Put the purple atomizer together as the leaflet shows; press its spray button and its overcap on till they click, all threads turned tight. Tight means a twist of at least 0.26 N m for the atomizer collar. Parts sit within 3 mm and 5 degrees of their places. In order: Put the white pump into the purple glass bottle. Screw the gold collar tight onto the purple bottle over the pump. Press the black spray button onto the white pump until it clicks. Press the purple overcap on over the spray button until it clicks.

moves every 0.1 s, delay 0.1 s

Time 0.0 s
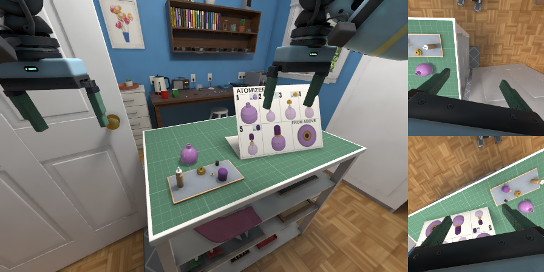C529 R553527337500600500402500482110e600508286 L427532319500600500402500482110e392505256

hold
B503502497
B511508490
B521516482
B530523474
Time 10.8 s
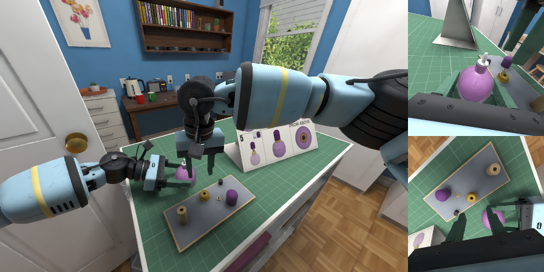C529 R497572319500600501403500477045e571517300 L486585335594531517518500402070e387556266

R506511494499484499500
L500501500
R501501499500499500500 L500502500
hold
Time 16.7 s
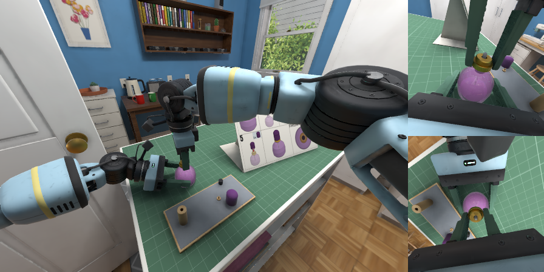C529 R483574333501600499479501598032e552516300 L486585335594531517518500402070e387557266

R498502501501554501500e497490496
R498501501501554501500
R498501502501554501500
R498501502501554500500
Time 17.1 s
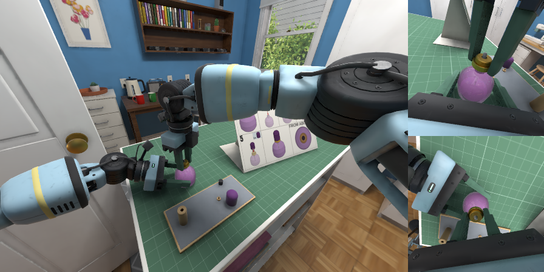C529 R483574333500600499557501582032e551513298 L486585335594531517518500402070e387557266

R498501502501554500500
R498501502502554500500e495489493
R499501502502554500500
R499501503501554500500
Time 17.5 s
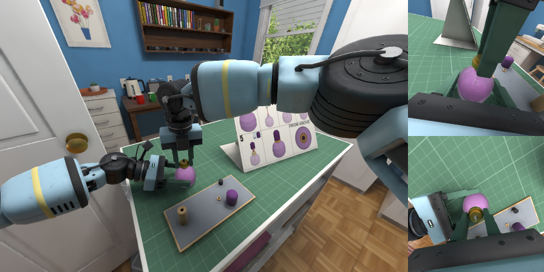C529 R482574333500600499599500514032e549509296 L486585335594531517518500402070e387557266

R499501503501554500500e493488491
R500501502501554500500
R500501502501554500500
R500501502501553500500
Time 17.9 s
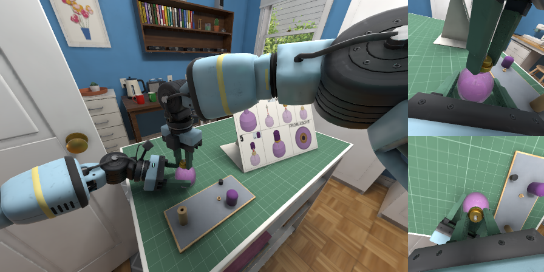C529 R482574333500600499578500437032e546504293 L486585335594531517518500402070e387557266

R500501502501553500500e495495496
R500501502500552500500
R500501502500550500500
R500501501501533500500
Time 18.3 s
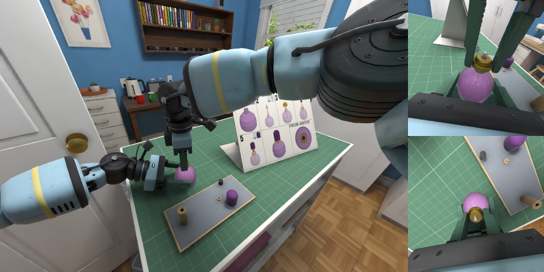C529 R482574333499600500510500400032e544502290 L486585335594531517518500402070e387557266

R500501501500513500500
hold
hold
R500501501501500500512
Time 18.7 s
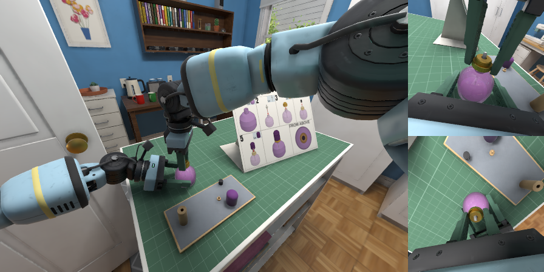C529 R482574333500600500489500401032e543500289 L486585335594531517518500402070e387557266

hold
R500500500
hold
R500500500500497500500
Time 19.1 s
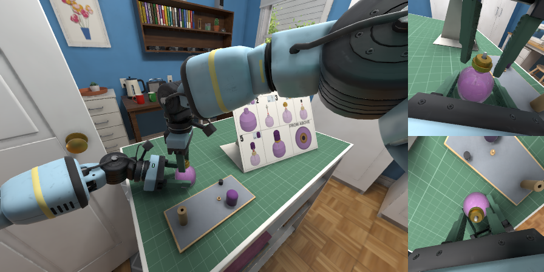C529 R482574333500600500489500401044e543500289 L486585335594531517518500402070e387557266

R500501500499478499500e510513511
R500501500499457499500e520528522
R501501501500448500500e521532523
R501500501500446500500
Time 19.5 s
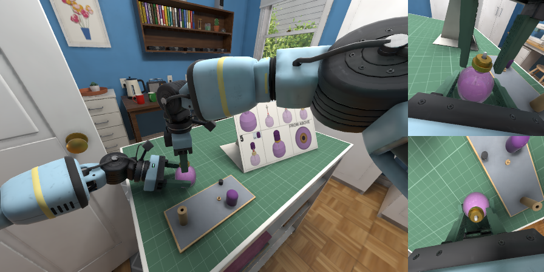C529 R482574333500600500532500405044e547506294 L486585335594531517518500402070e387556266

R500500501500446500500
R500501500500445500500
R500501500500446500500
R500501500500446500500
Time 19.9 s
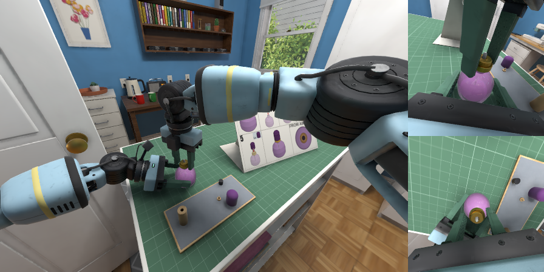C529 R482575333500600500592500460044e551514298 L486585335594531517518500402070e387557266

R500501500500446500500
R500501500500445499500
R500500500500445499500
R500500500500445500500
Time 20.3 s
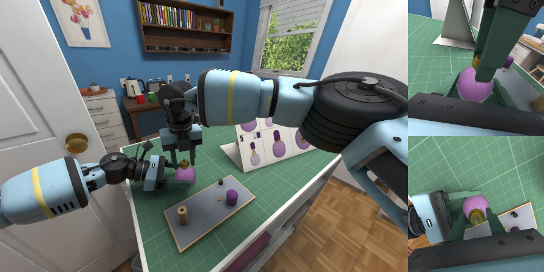C529 R482575333500600500591500542044e552518300 L486585335594531517518500402070e387557266

R500501500499445500500e501506502
R500501500499445499500
R499500500500446500500
R500501500500446500500
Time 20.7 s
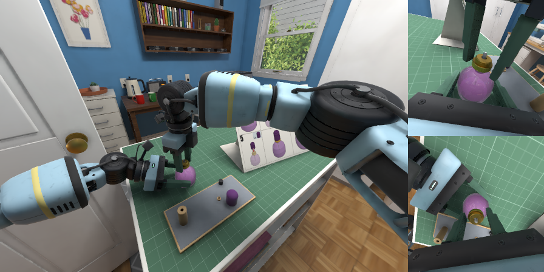C529 R482575333500600500530500595044e552521301 L486585335594531517518500402070e387557266

R501501501500445500500
R500500501499445500500e500504501
R500500500499446500500e498499500
R500500500500448500500
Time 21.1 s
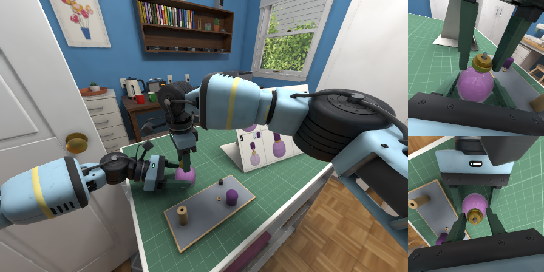C529 R482575333500600500449500586044e553524302 L486585335594531517518500402070e387557266

R500501500500447500500
R500501500500448500500
R500500500500464500500
R500500501500486500500
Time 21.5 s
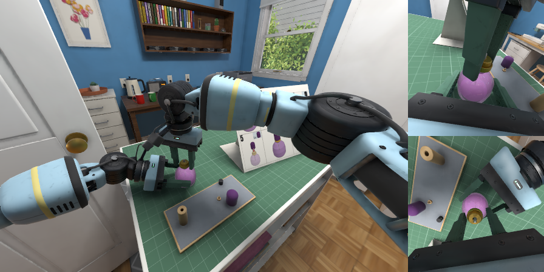C529 R482575333500600500404500527044e553525303 L486585335594531517518500402070e387556266

hold
R500500500500500500460
R501500500500500500460
R500500500500500500464
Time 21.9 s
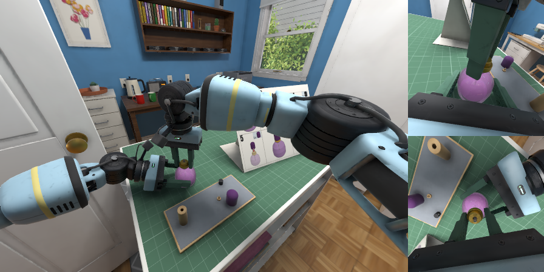C529 R482575333500600500402500521032e553526303 L486585335594531517518500402070e387556266

hold
R499501500500502500500
R499501500500519500500
R499501500500540500500e499493498
R499501500500550500500
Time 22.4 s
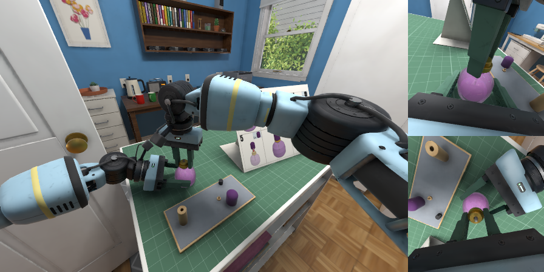C529 R482575333500600500405500532032e553526303 L486585335594531517518500402070e387556266

R499501500500553500500
R499501500500554500500
R498501501501554501500
R498501501501554501500e500492497
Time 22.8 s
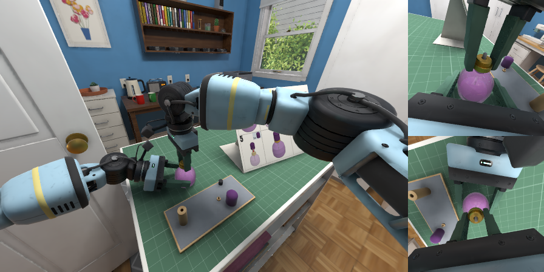C529 R483575333501600500455501589032e553523302 L485585335594530517518500402070e387557266

R498501501500554501500
R498501501500554501500
R498500501501554501500
R498500502501554501500
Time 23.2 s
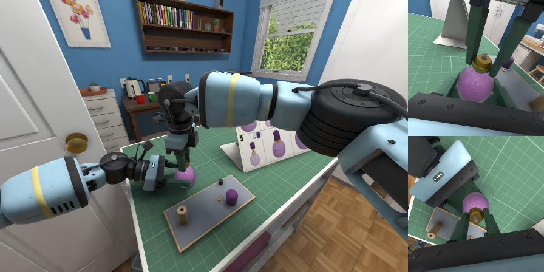C529 R483575333501600499534500594032e552520301 L485585335594531517518499402070e387557266

R498500502501553501500e498490496
R498500502501554501500
R498500502501555500500
R499500502501554501500
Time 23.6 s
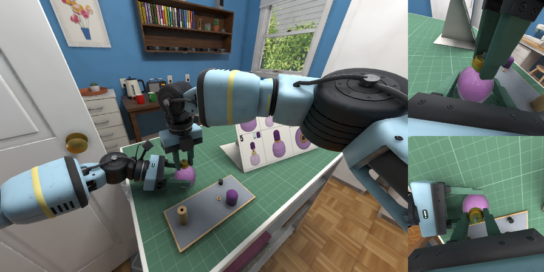C529 R483575333500600499592500540032e552517300 L485585335594531517518500402070e387557266

R499500502501554501500
R499500502501554500500e495490495
R499500502501554500500
R500500502501554500500
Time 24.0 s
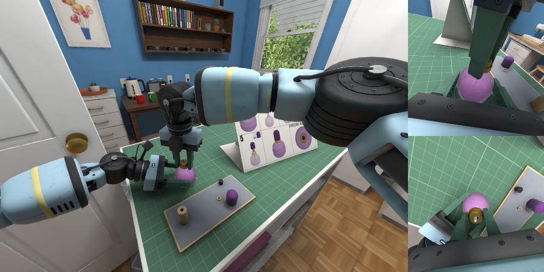C529 R482575333500600499592499461032e550513298 L485585335594531517518500402070e387557266

R500500502501554500500
R500500502501554500500e495488493
R500500502501552500500
R500500502501536500500
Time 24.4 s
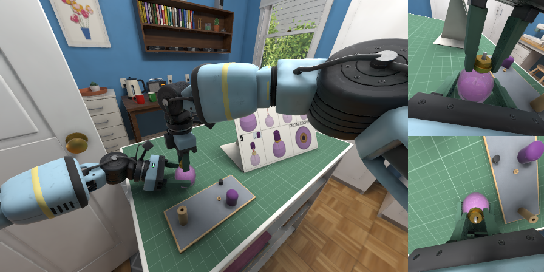C529 R482575333500600499535499406032e549509296 L486585335594531517518500402070e387557266

hold
R500500501501503500500
hold
R500500501501501500512
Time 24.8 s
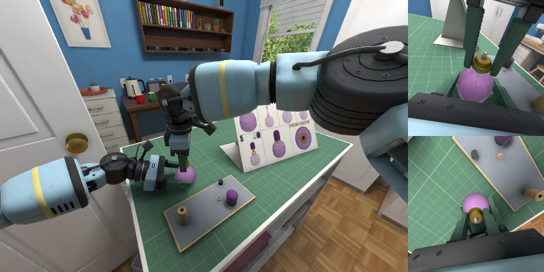C529 R482575333500600499504499400032e548507295 L486585335594531517518500402070e387557266

hold
hold
hold
R500500500500498500500
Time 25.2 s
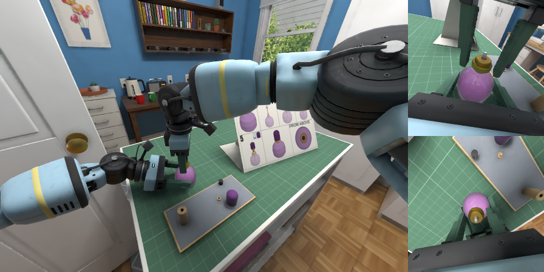C529 R482575333500600500503500400044e548507295 L486585335594531517518500402070e387557266

R500500500500481500500
R500500500500459500500e506514509
R501500500500448500500
R501501501500446500500
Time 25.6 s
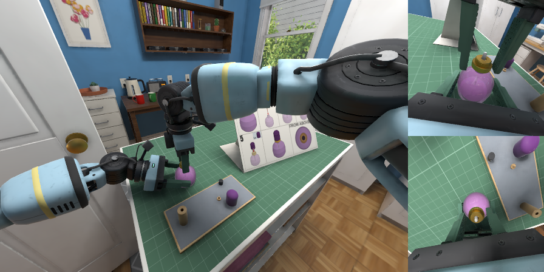C529 R482575333500600500543500410044e549510296 L486585335594531517518500402070e387557266

R500500500500446499500
R500500500500446499500
R500500500500445500500
R500501500500445500500
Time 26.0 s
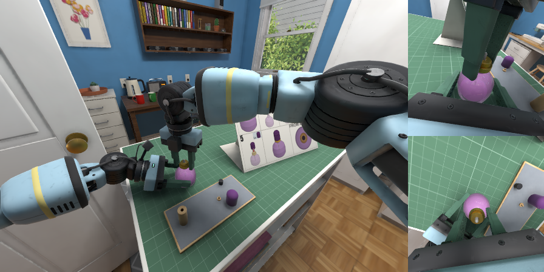C529 R482575333500600500596500471044e551515299 L486585335594531517518500402070e387557266

R500501500500445500500
R500500500499445500500
R500500500500446500500
R500501500500446500500e500505502
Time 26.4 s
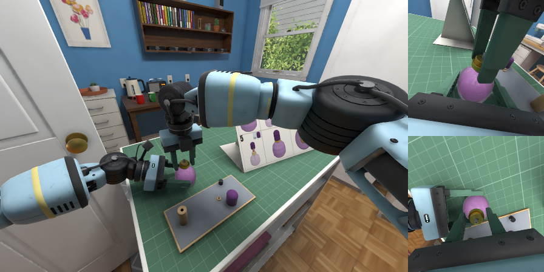C529 R482575333500600500585500552044e552519301 L486585335594531517518500402070e387557266

R500500500500445499500
R500500500500445500500
R500500500500445500500
R500500500500445500500
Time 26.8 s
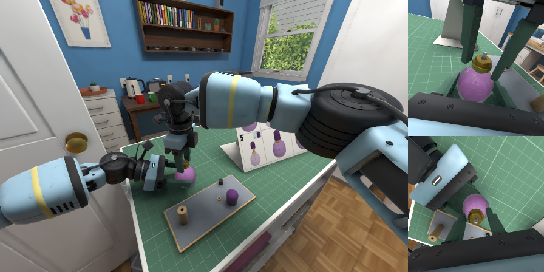C529 R482575333500600500519500598044e553522301 L486585335594531517518500402070e387556266

R500500500500446500500e499501501
R500501501500447499500
R500500500500447499500
R500501500499446500500e500503501
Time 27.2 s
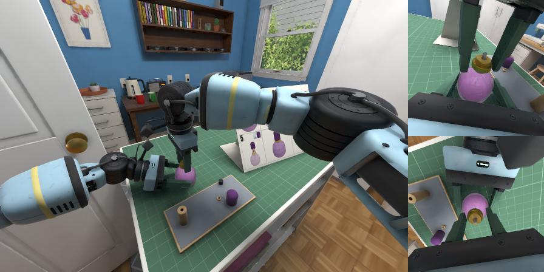C529 R482575333500600501441500580044e553523302 L486585335594531517518500402070e387556266

R501500500499446500500
R500499500500446500500
R500500500500462500500
R500501500500484500500
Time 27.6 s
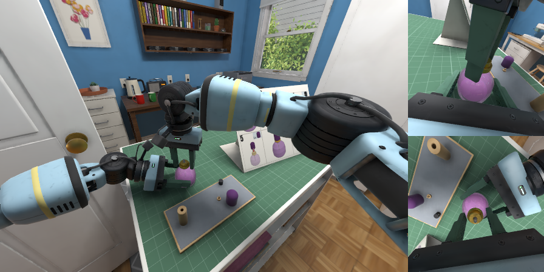C529 R482575333500600500401500514044e553526303 L486585335594531517518500402070e387556266

hold
R500500500500500500460
R500500501500500500460
R500500501500500500460
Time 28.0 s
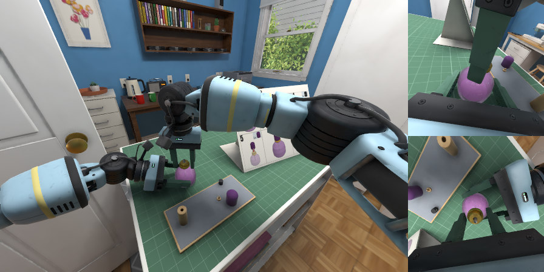C529 R482575333500600500400500507037e553526303 L486585335594531517518500402070e387556266

R499500500500500500490
R499500500500501500490
R499500500500517500490
R499500500500538500500
R499500500500550500500
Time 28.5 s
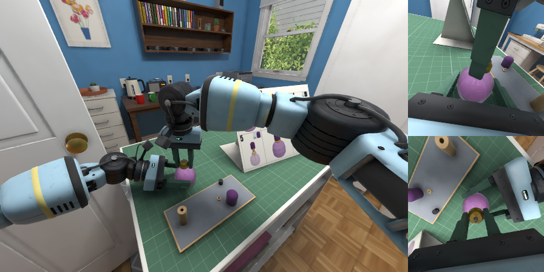C529 R482575333500600500401500517032e553526303 L486585335594531517518500402070e387557266

R499500500500553500500
R499500500501554501500e499491498
R499500500501554501500
R498500501500554501500
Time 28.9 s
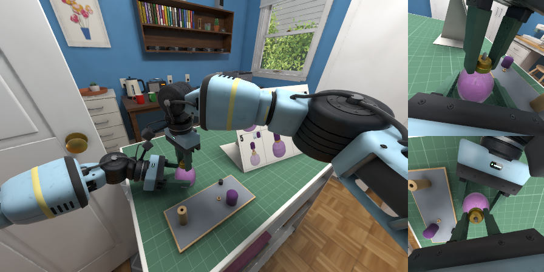C529 R483575333501600500441500581032e553524302 L486585335594530517518500402070e387557266

R498500501500553501500
R498500501501553501500
R498500501501554501500e499491497
R498500501501555501500
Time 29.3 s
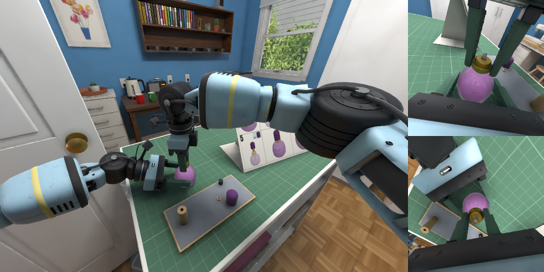C529 R483575333501600499518501598032e553521301 L486585335594531517518500402070e387556266

R498500501501555501500
R498500502501554500500
R499500502501553500500
R499500502501554501500e498489496
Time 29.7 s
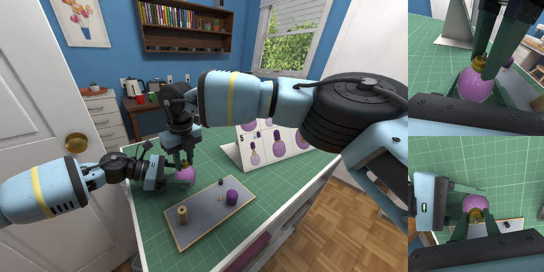C529 R482575333501600499584500554032e552518300 L485585335594531517518500402070e387556266

R499500502501554501500
R499500502501554500500
R499500502501554500500
R499500502501554500500
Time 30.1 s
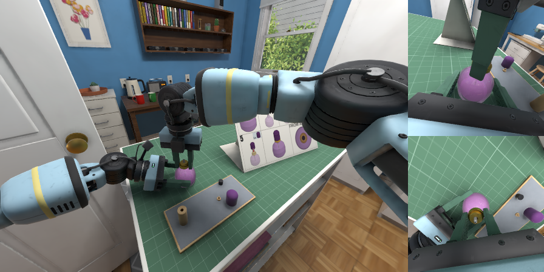C529 R482576333500600499597500476032e551514299 L486585335594531517518500402070e387557266

R500500502501554500500
R500500502501554500500e495488493
R500500502501553500500
R500500502501538500500
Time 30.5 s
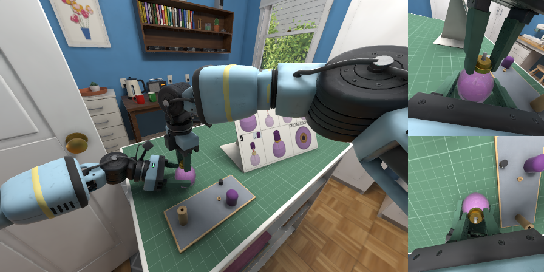C529 R482576333500600499549499413032e549510296 L486585335594531517518500402070e387556266

R500499501501516500500
hold
hold
R500499501501500500512
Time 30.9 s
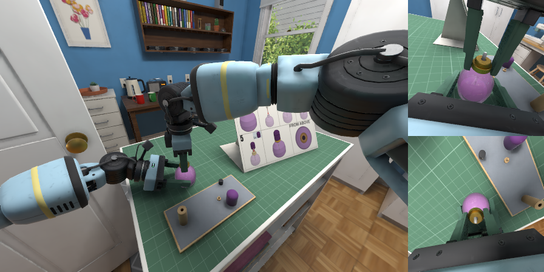C529 R482576333500600500517500402032e549508295 L486585335594531517518500402070e387556265

hold
hold
hold
R500501500500493500500
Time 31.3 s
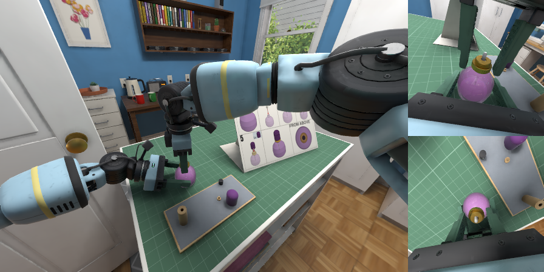C529 R482575333500600500517500402044e549508295 L486585335594531517518500402070e387556266

R500501500500472500500
R500500500499454499500
R500500500500447499500
R500500501500446500500
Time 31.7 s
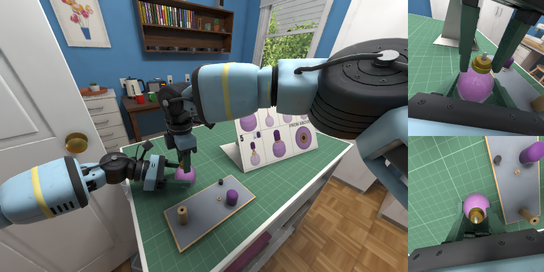C529 R482575333500600500554500416044e549510296 L486585335594531517518500402070e387556266

R501501500500445500500
R500501500500445500500
R500500500500445500500e501507504
R500500501500445500500
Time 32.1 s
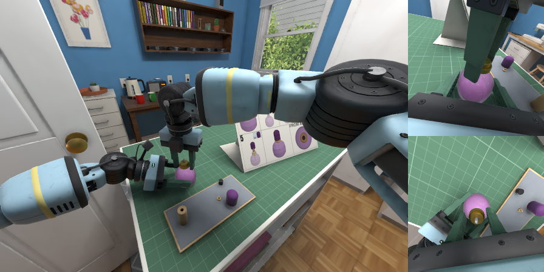C529 R482575333500600500599500483044e551515299 L486585335594531517518500402070e387556265

R500500500500445500500
R501501500500446499500
R500501500500445499500
R500500500499445500500e500505502
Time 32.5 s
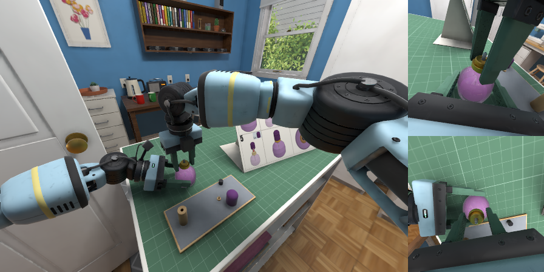C529 R482576333500600500579500562044e552519300 L486585335594531517518500402070e387556266

R500500500499445500500
R500500500500445500500
R500500500500445500500
R500500500500446500500
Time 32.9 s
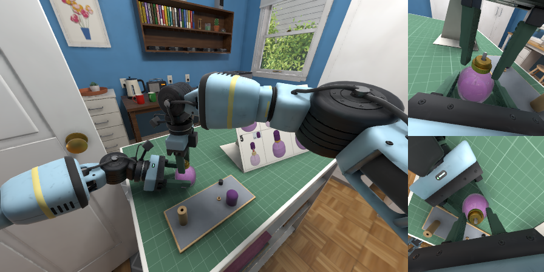C529 R482576333500600500506500600044e553522301 L486585335594531517518500402070e387557266

R500500500500446500500
R500501500500445500500
R500501500500445499500e498503501
R500500500500445499500
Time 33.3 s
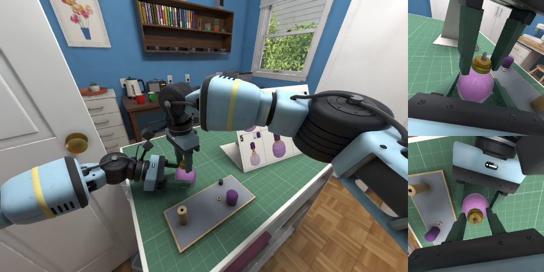C529 R482576333500600500430500572044e553525303 L486585335594531517518500402070e387557266

R500500500499445500500
R501500501499452500500
R500500501500474500500
R500500500
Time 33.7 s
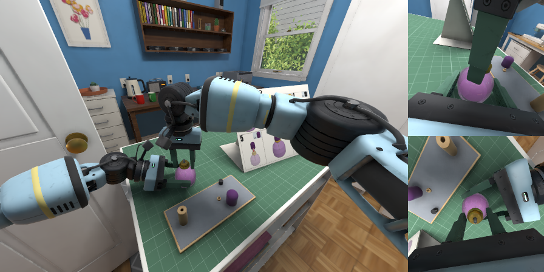C529 R482576333500600500400500500044e553527303 L486585335594531517518500402070e387556265

R500500500500499500500
R500500500500500500460
R500500500500500500460
R500500500500500500466
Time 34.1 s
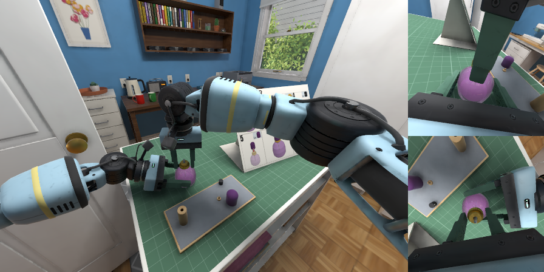C529 R482575334500600500400500493034e553527303 L486585335594531517518500402070e387556266

hold
R499500500500507500500
R499500500500527500500
R499500500500545500500
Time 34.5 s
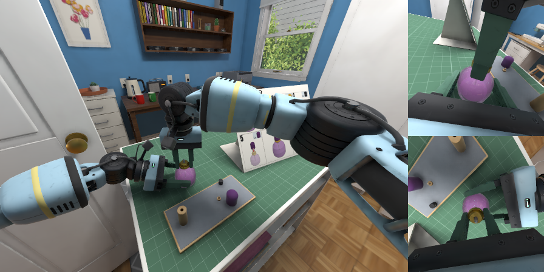C529 R482575334500600500400500497032e553527303 L486585335594531517518500402070e387556266

R499500500500552500500e498493498
R499500500501554501500
R499500500501554501500
R498500500500554501500
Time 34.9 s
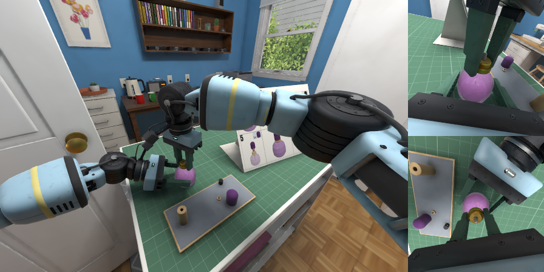C529 R483575333501600500424501565032e553524302 L486584335594530517518500402070e387556266

R498500500500554501500e498492498
R498500501501554501500
R498500501501554501500
R498500501501553501500
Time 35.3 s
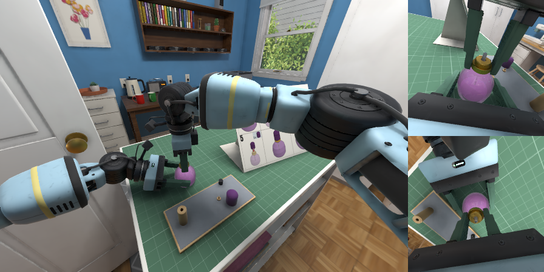C529 R483575333501600499495501600032e553522302 L485585335594531517518500402070e387556266

R498500501501553501500
R498500502501554501500e498491497
R498500502501554500500
R498500502501554500500
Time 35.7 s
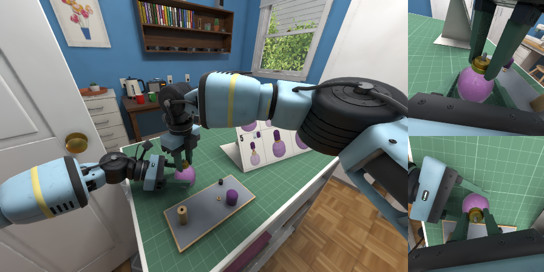C529 R483576333500600499569500573032e552519301 L485585335594531517518500402070e387556266

R499500502501554501500
R499500502501554501500
R499500502501553500500e497488494
R499500502501554500500
